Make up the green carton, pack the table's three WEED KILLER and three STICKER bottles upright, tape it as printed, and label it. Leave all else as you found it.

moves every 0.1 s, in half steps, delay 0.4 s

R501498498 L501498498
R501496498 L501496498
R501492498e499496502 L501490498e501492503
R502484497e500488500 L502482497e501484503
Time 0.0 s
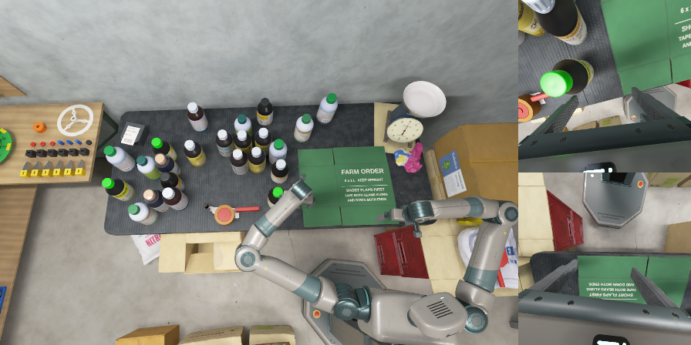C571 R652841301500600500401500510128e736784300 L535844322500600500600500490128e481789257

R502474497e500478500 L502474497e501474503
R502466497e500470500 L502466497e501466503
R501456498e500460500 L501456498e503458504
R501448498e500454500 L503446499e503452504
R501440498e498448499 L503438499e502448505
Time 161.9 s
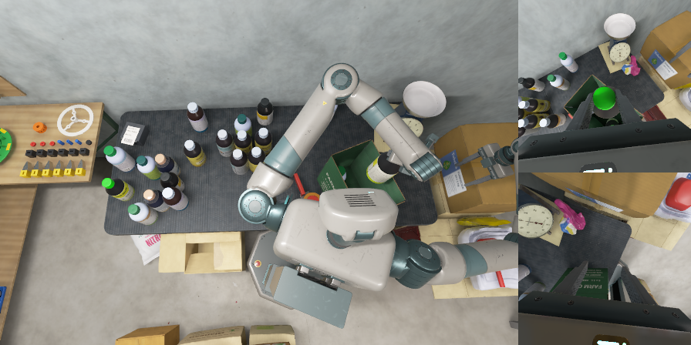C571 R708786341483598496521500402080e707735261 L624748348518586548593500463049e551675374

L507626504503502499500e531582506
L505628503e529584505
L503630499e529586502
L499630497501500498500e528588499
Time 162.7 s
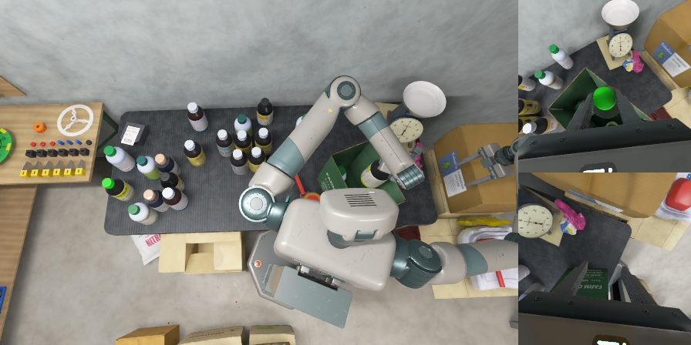C571 R709786341483598496521500402080e707735261 L626778350519585548593500463049e557694375

L496630495e505624496
L496630495e499634493
L495628497e485652494
L495630497e476658489
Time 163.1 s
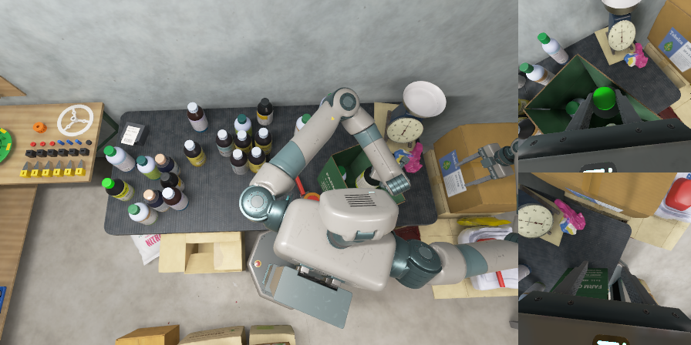C571 R709786341483598496521500402080e707735261 L626800350519585548593500463049e560708375

L495626497e470654483
L496600495e478616483
L496568495e486576483
L496542495e491550488
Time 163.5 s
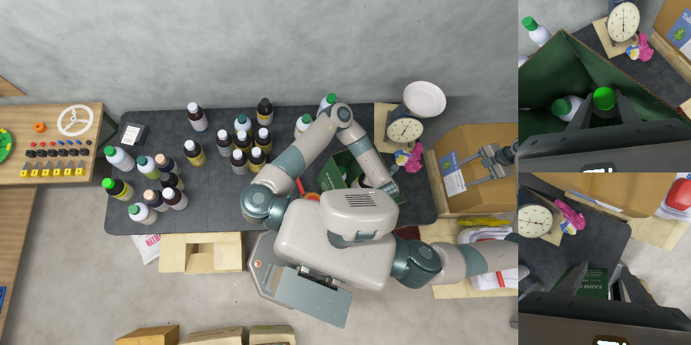C571 R709786341483598496521500402080e707735261 L626821350519585548593500463049e559730374

L496530495e490540490
L495518497e492528493
L497512498500500500525e496516495
hold
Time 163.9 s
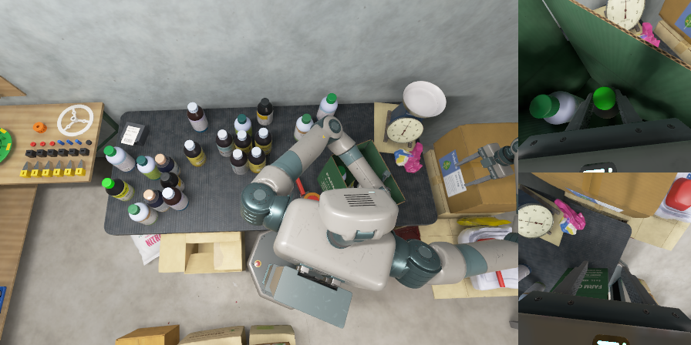C571 R708786341483598496521500402080e707735261 L626836350519585548593500463049e556746372

hold
hold
hold
hold
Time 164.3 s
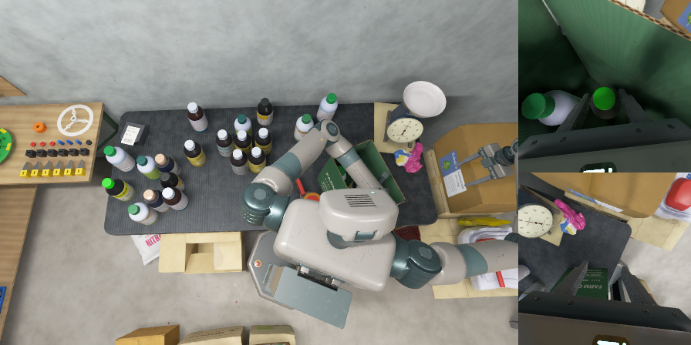C571 R708786341483598496521500402080e707735261 L626838350519585548593500463074e555749371

hold
hold
hold
hold
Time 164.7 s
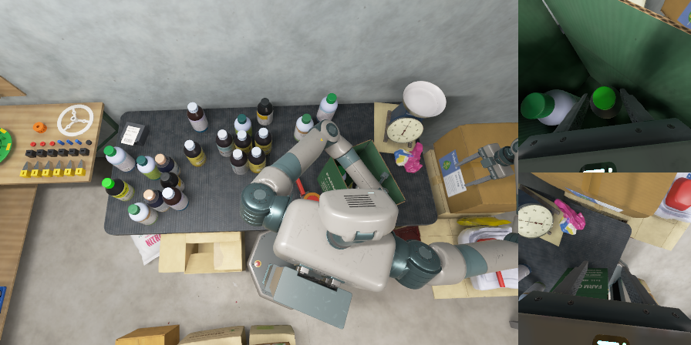C571 R709786341483598496521500402080e707735261 L626839350519585548593500463074e555750371

L497500501
hold
hold
hold
hold
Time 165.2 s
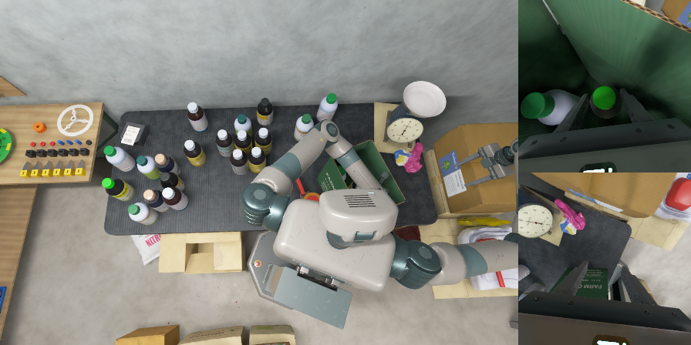C571 R708786341483598496521500402080e707735261 L626839350519586548593500463074e555750371

L492450498
L490404497e500444525
L489362496e500418532
L489346496e503406531
L488342498e500406530
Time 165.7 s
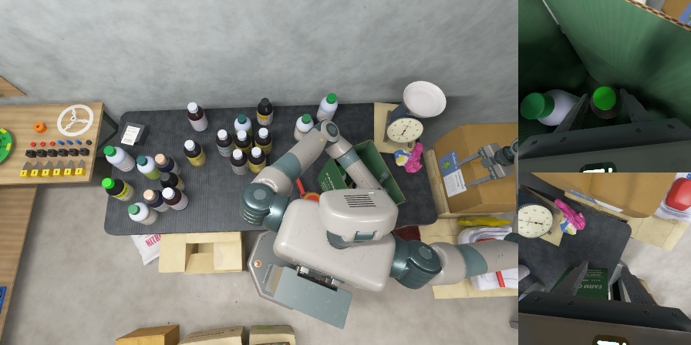C571 R708786341483598496521500402080e707735261 L626838350519586548593500463074e555749371

L487342499501498498500e500406525
L485346506498494495500e490412526
L483358514496486491508e479424529
L479388529491470483500e463454534
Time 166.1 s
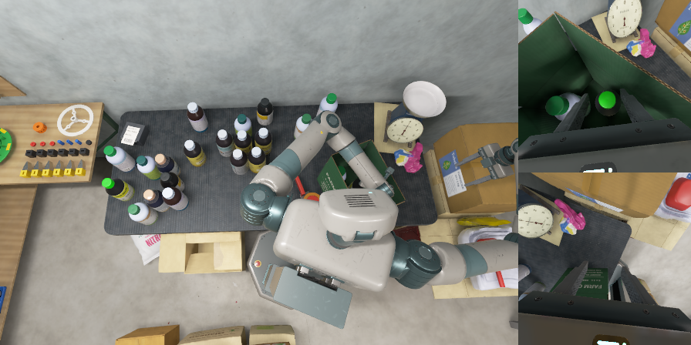C571 R708786341483598496521500402080e707735261 L625817350519586548593500463074e555736376

L476422546485456473500e447484537
L475454562482446467500
L476474571479442463500
L476486576480442461500
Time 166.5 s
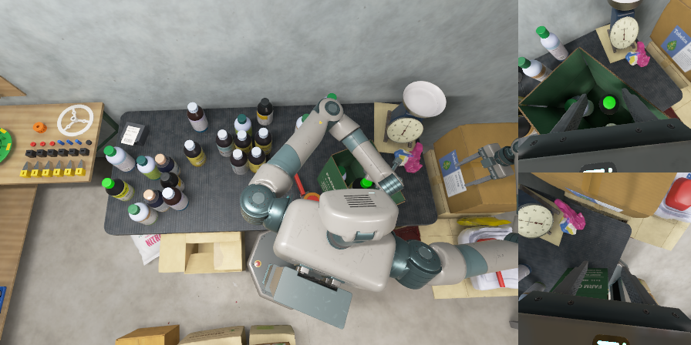C571 R708786341483598496521500402080e707735261 L623795351520586547595495468082e552724381

L474492579479442461500
L473494586476442461500
L469496593474444460500e391546535
L468496602471446461500e383542533
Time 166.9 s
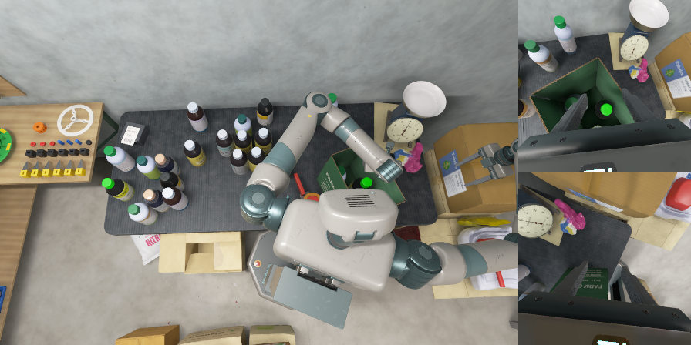C571 R708786341483598496521500402080e707735261 L619789361522587545597476498082e540727387

L465498607470446460500e381540528
L465498611467448461500
L466498614465450460500
L464498617462452461500
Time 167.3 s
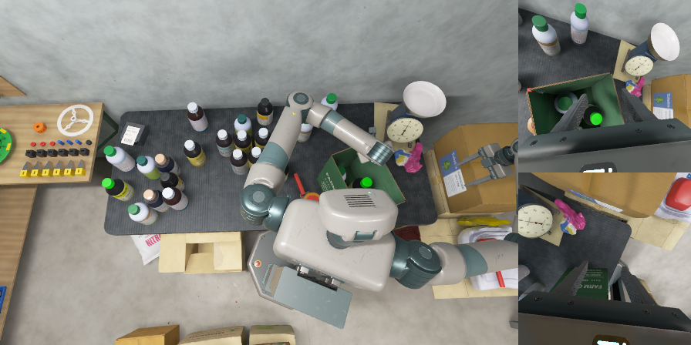C571 R708786341483598496521500402080e707735261 L615789375527587540586459531082e525734392

L463498619460452461500
L464506617457454462500e397544495
L467518612454454463500e409544490
L469544600452456464500
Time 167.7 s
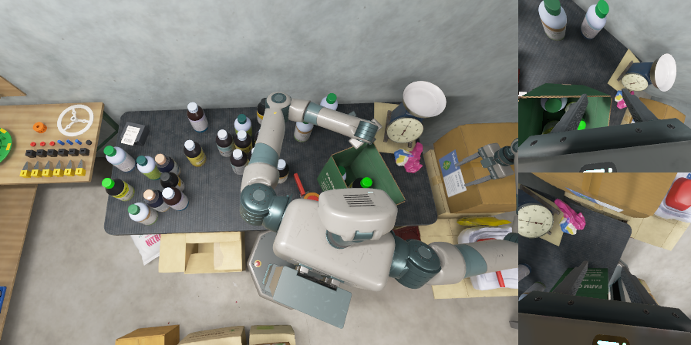C571 R708786341483598496521500402080e707735261 L611789392536588532564452560082e506741395

L474570587450458467500
L478596572447460468500
L482610565446462470500
L482618561443464471500
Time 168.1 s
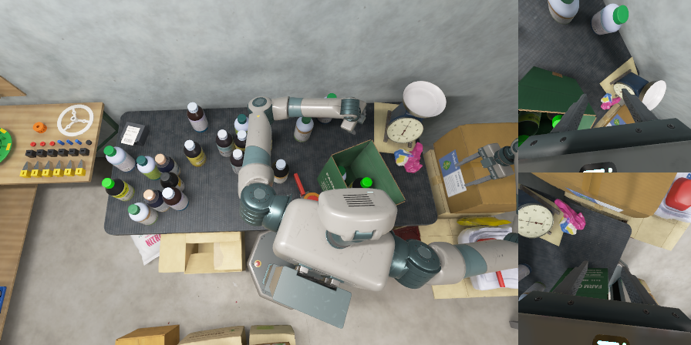C571 R708786341483598496521500402080e707735261 L606791410546586521537460584082e491747394

L481616558447466472500e495570463
L486586542461474480500
L489550524477484487500
L495518509
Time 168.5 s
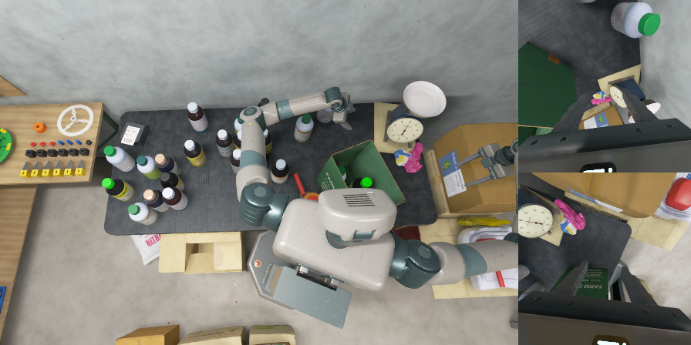C571 R708786341483598496521500402080e707735261 L603807421556582506514483598082e485760389

hold
hold
hold
B501500500
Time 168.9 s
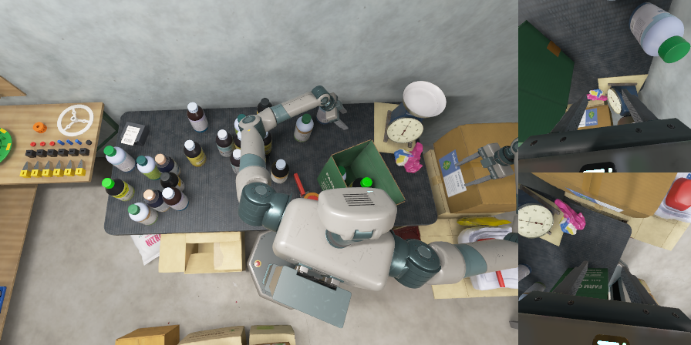C571 R708786341483598496521500402080e707735260 L602818426563577498502500600082e484766385

B506502501
B516507504
B528512506
B538515508
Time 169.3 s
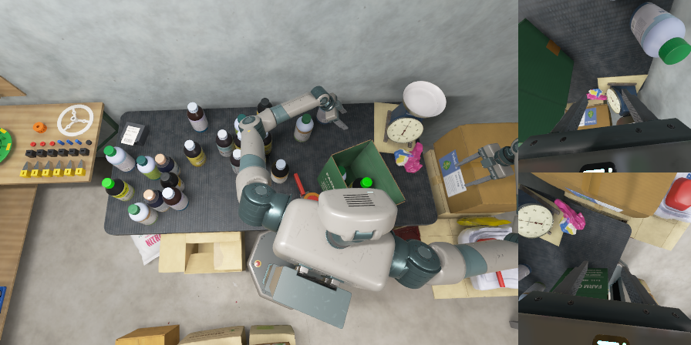C571 R708786341483598496521500402080e707735261 L602818426563577499502500600082e484766385

B544517509
B546519511
B545518510
B539516509
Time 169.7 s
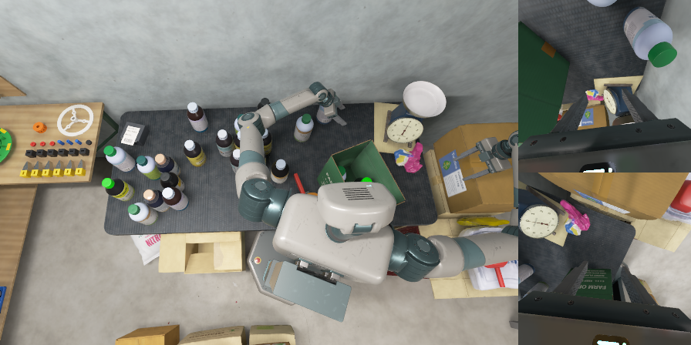C571 R707786354483598496522500402080e706735275 L599818437563577500501500600082e483766395

B530512506
B519508504
hold
hold
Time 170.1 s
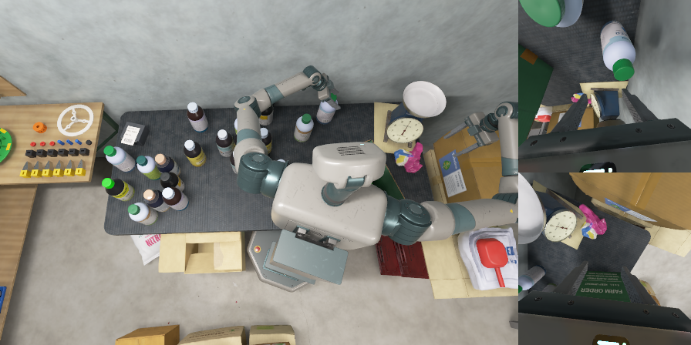C571 R704786380483598495525499403080e706735298 L594818460563577501498500600082e478766413

hold
hold
hold
hold
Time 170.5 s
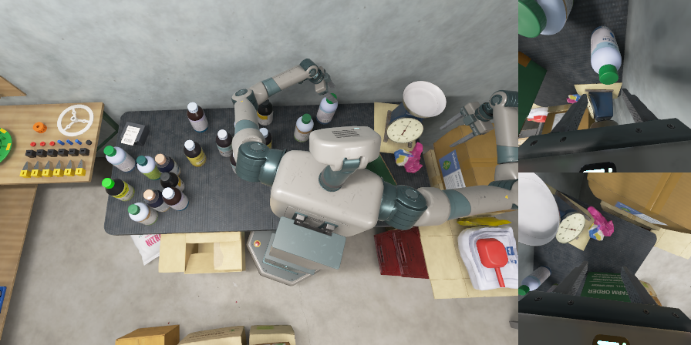C571 R703786386483598495526500403080e705735304 L592818465563577502497500600082e476766418

hold
hold
hold
hold
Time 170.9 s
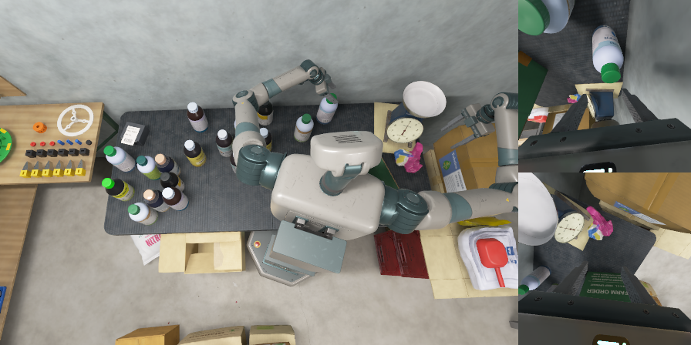C571 R703786385483598495526500403080e705735305 L592818465563577502497500600082e477766418

hold
hold
L498504503
L504532521
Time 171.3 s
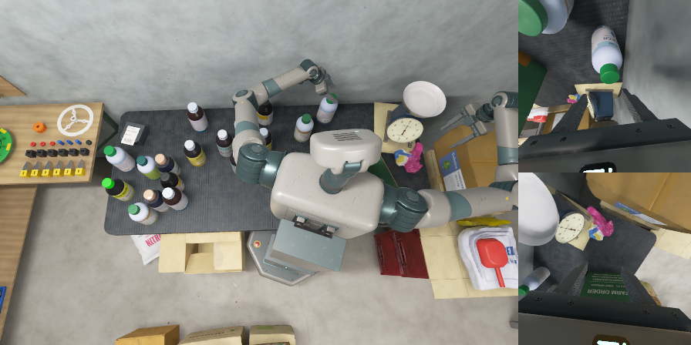C571 R703786385483598495526500403080e705735304 L592818465563577502497500600082e477766418

L510564535
L510580535499500502500
L507578524
L501570510
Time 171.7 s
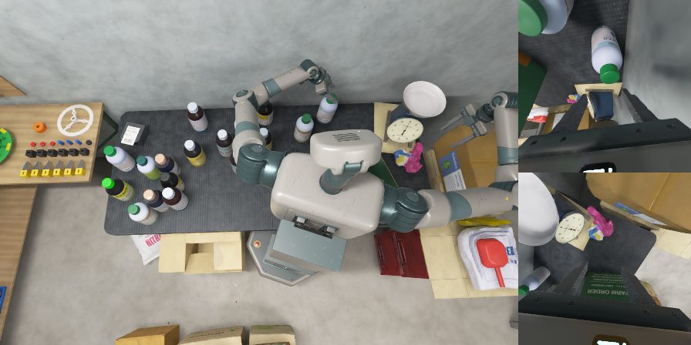C571 R703786385483598495526500403080e705735305 L592819466563577502497500600082e477766418

L499562502
L496544500
hold
hold
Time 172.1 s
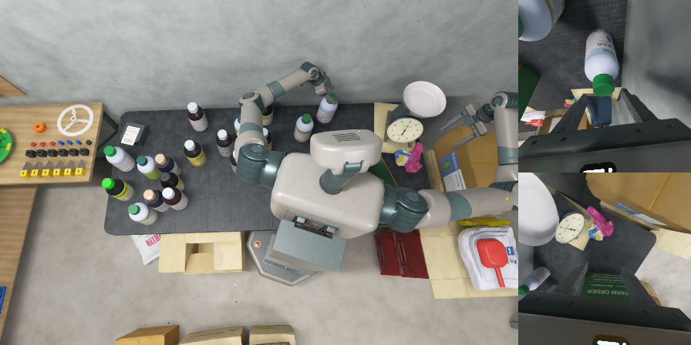C571 R703786385483598495526500403080e705735305 L594831470563578501497501600082e485770416

L498502499502500501460
L498498499500500500460
L498498499500500500460
L498496499501500498490
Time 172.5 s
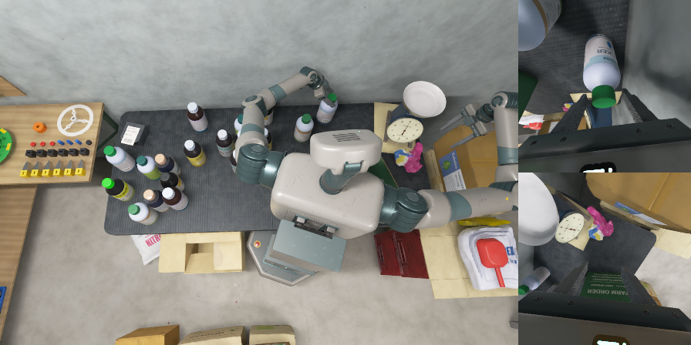C571 R703786385483598495526500403080e705735305 L594837471563578501497501600082e487772415

L498498499501500498490
L498498499500500500490
hold
hold
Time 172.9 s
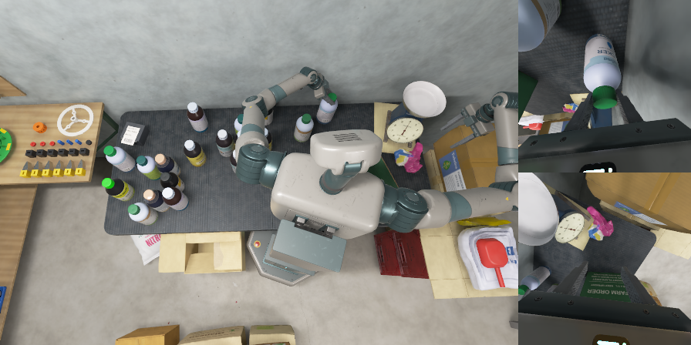C571 R703786385483598495526500403080e705735305 L594837471563578501497500600053e487772415

hold
hold
hold
L497492498
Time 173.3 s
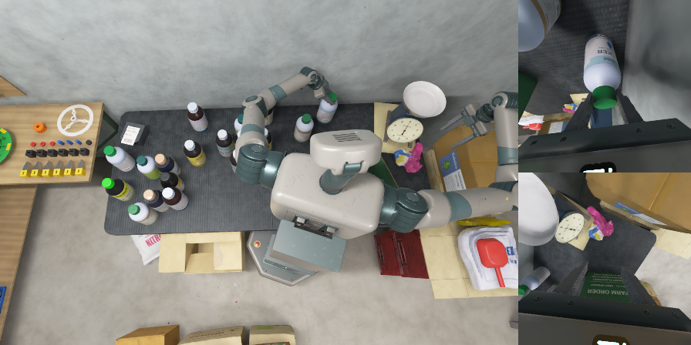C571 R703786385483598495526500403080e705735305 L594837471563578501497500600053e487772415

L497486498
L497480498
L498470499
L498456499
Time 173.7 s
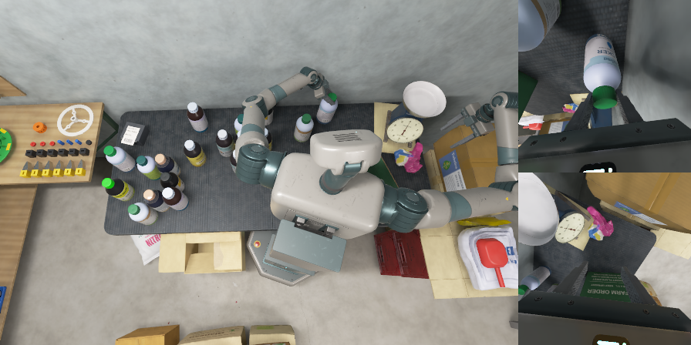C571 R703786385483598495526500403080e705735305 L594837471563578501497500600053e487772415

L499444497e492476514
L496424495e486470517
L495404497e484464521
L494378499e481454526
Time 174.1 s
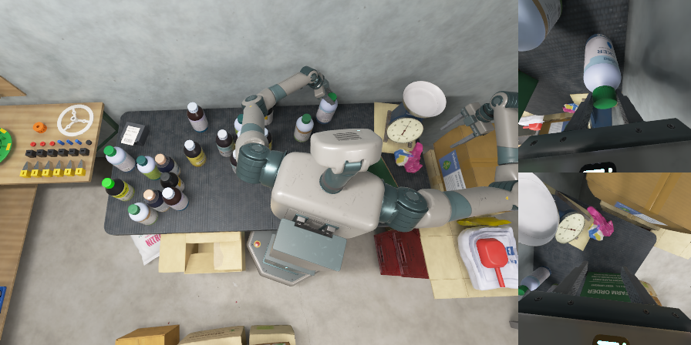C571 R703786386483598495526500403080e705735304 L594835471562578501497500600053e486771416

L496358500e482444531
L497344498e484436532
L497336498e488430534
L497334496e493428533
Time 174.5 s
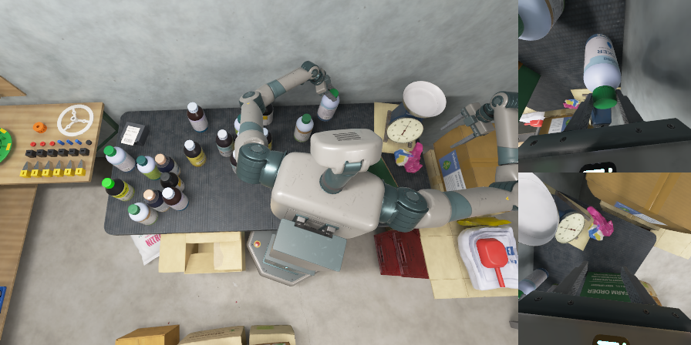C571 R703786385483598495526500403080e705735304 L594823471562578502497500600053e483767418

L496334495e496424532
L498334492e501422531
L501338482501504498500e505424528
L510350453501514498500e512434523
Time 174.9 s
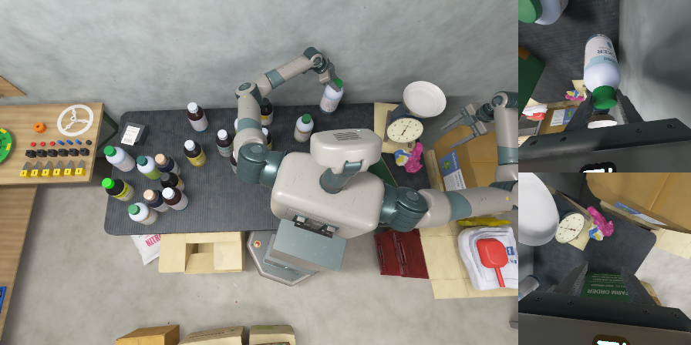C571 R703786385483598495526500403080e705735304 L594800471562578501497500600053e480757423

L519368421501524498500e519442520
L529388390499534497500e527460513
L536406371499540497500e535468511
L537418360499544497500e541472509
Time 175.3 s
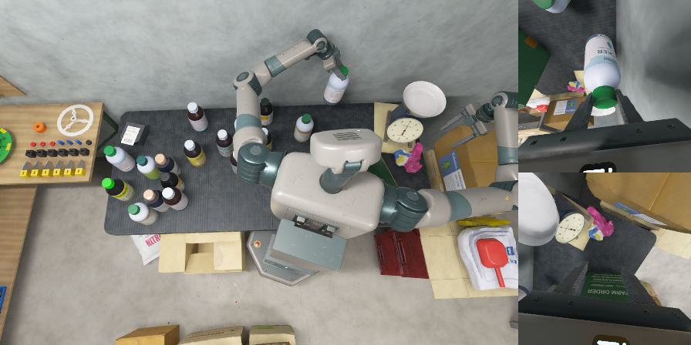C571 R703786385483598495526500403080e705735304 L595777469562578501499500600053e480745428

L534422357499546497500e543472508
L531424355499548497500e551470508
L527424353499548497500
L525424353500550500500
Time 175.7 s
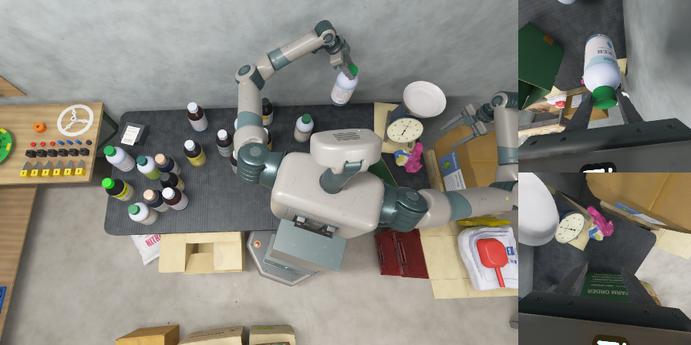C571 R703786385483598495526500403080e705735304 L600762452562578489518500598053e484739430

L521424351500550500500
L518428350500552500500
L516434349499552497500
L511446350499554497500
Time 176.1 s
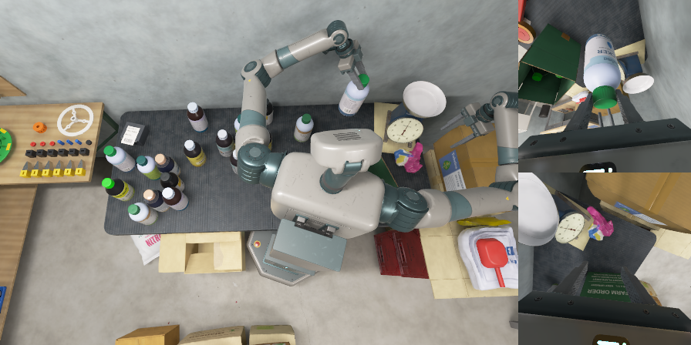C571 R703786385483598495526500403080e705735304 L606751430557578474542500591053e491735431

L505458352498554499500
L501472354498554499500
L499482358498554499500
L497488363498554499500
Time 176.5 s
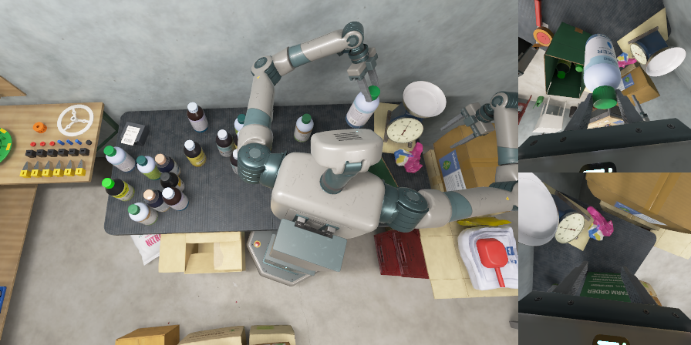C571 R703786385483598495526500403080e705735304 L609742407548578459565500576053e502730431

L494490368498554499500
L489492372500554500500
L486492378500554500500
L485492384500554500500
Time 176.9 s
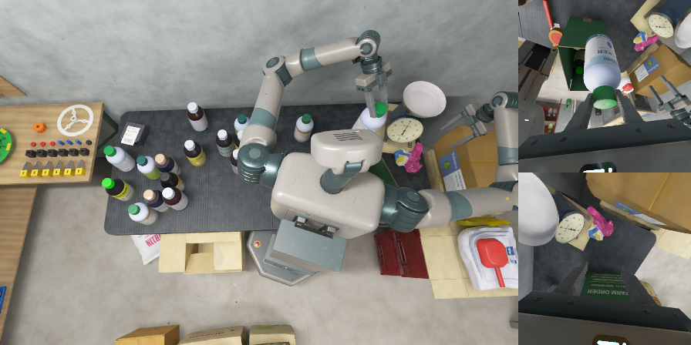C571 R703786385483598495526500403080e705735304 L610740385534578447584500554053e514730429

L485492388498554499500
L483492394498554499500
L483492399498554499500e576484467
L482494405498554499500e573470468
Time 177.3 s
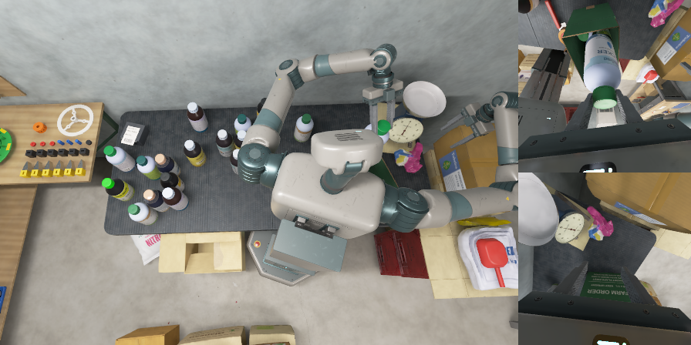C571 R703786385483598495526500403080e705735305 L609740366517578440596500528053e526729425

L481496411500552500500e560454474
L473514416500548500500e549462477
L469530425500542500500e539484479
L472528448498530499500e525502484
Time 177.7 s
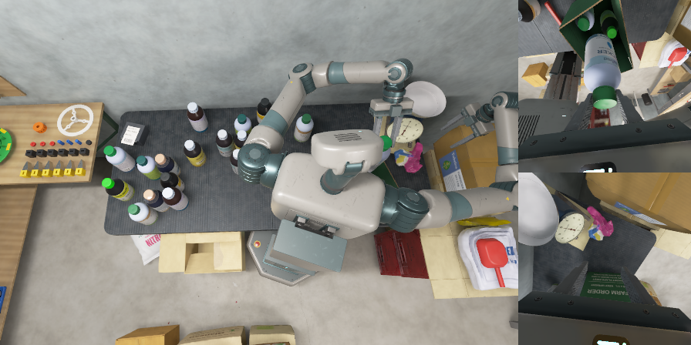C571 R703786385483598495526500403080e705735305 L607739350500578437600500500053e538728420

L480516470e515506490
hold
L494496499500502500500
L496494500
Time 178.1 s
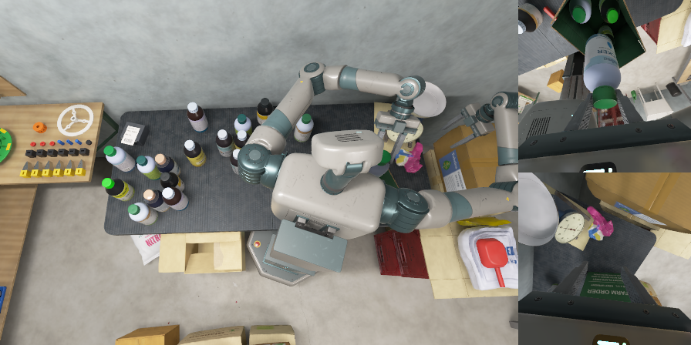C571 R703786385483598495526500403080e705735305 L604744338485578439597500476053e545724417

hold
hold
hold
hold
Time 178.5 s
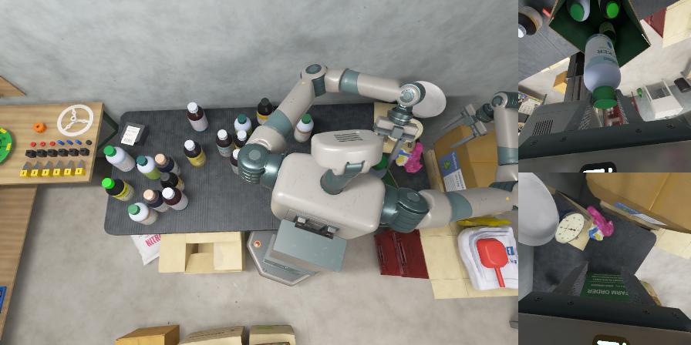C571 R703786385483598495526500403080e705735305 L603745337483578439596500473053e545724416

L497494498
hold
hold
L493540496
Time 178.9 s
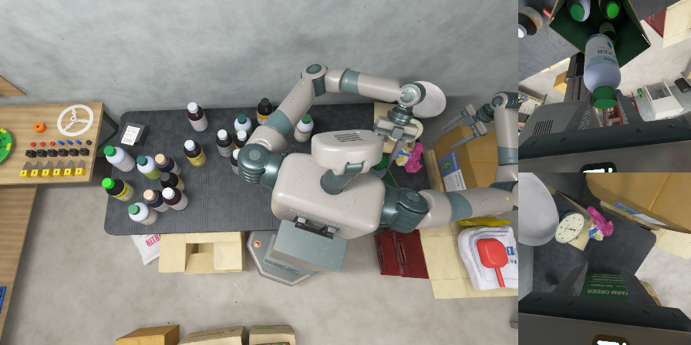C571 R703786385483598495526500403080e705735305 L603745337483578440596500473053e545724416

L490586494
L485628494
L485644494
L487650495
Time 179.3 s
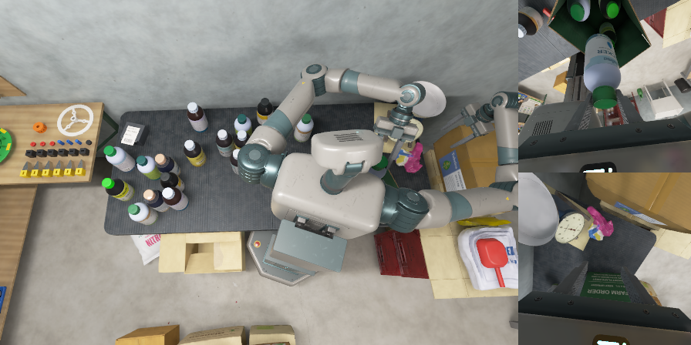C571 R703786385483598495526500403080e705735305 L603746337483578440596500473053e545725416

L490652494
L491652495
L493652496
L494652499
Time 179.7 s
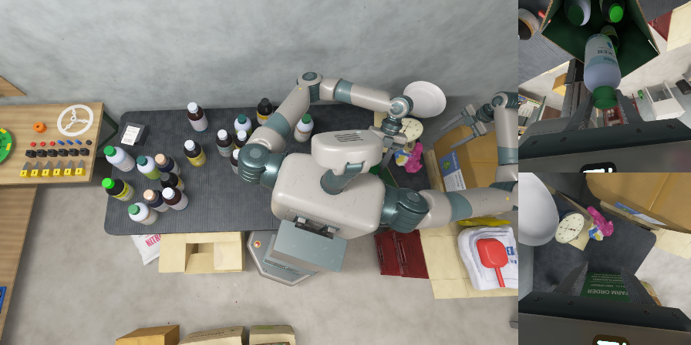C571 R703786385483598495526500403080e705735305 L601767336483578439596500473053e541739416

L496652500
L496650500
L496650500
L496650500
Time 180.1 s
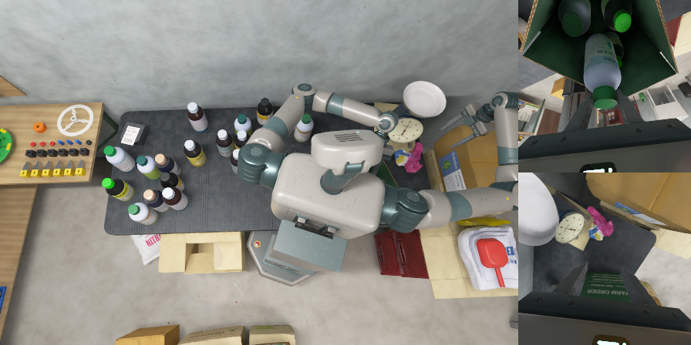C571 R703786385483598495526500403080e705735305 L601792335483578439596500473053e536753413

L496646500
L496616500
L496580500
L497548501
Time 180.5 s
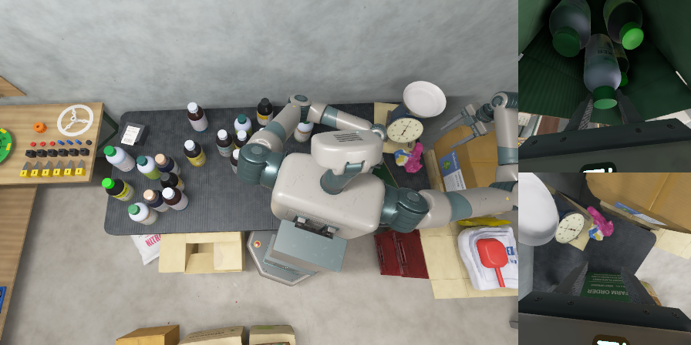C571 R703786385483598495526500403080e705735305 L601816335483578439596500473053e533766408

L497532501
L497518501
L497512498500500500521
hold
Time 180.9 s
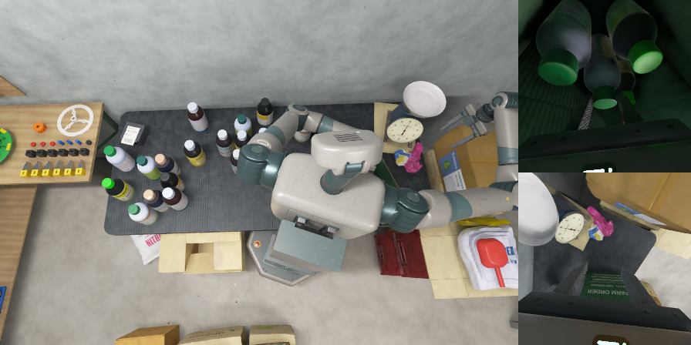C571 R703786385483598495526500403080e705735305 L600833335483578439596500473053e531773403

hold
hold
hold
hold
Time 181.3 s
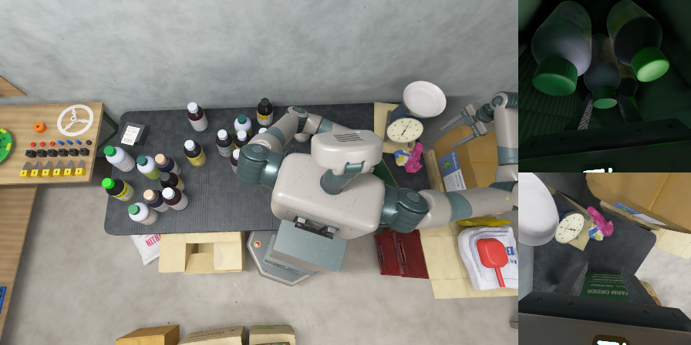C571 R703786385483598495526500403080e705735305 L601835335483578439596500473074e531774402

hold
hold
hold
hold
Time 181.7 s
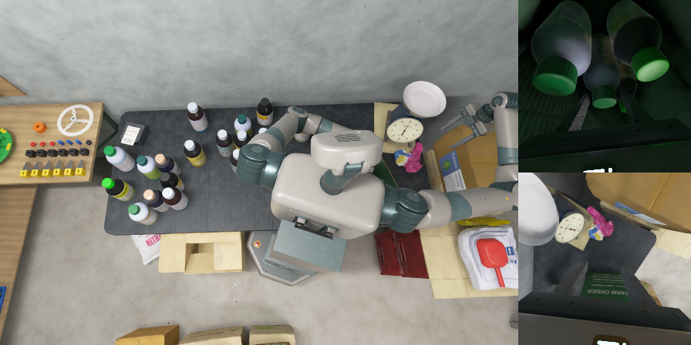C571 R703786385483598495526500403080e705735305 L600836335483578439596500473074e531775402

L498498499
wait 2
L502452501
L504404500
L506362501
L506348501e525428537
L506342501e528422536
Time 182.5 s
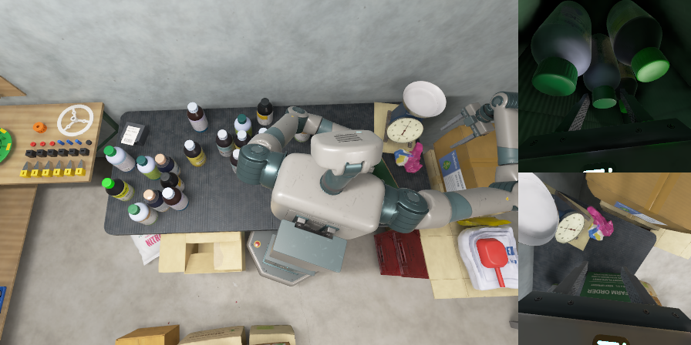C571 R703786385483598495526500403080e705735305 L601836336483578439596500473074e531774402

L503342502499500502508e527420533
L486350508501498503500e513422537
L461364520502494505500
L425400536504490509500
